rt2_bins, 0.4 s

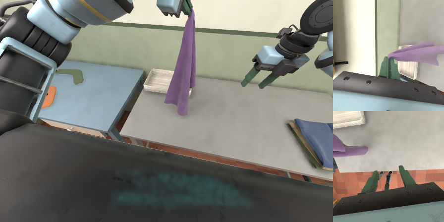R 487 -229 367, 11 10 -99, 14 -99 -8, 57. L 566 47 550, 76 -31 -56, -53 20 -83, 4. Base. Head 12 52. Camera 99 15 626, 60 13 -79, 21 -98 0

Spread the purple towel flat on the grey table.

0 128 126 124 144 125 149 123 123 128 131 127 127 89 255 128 128 128 128 128
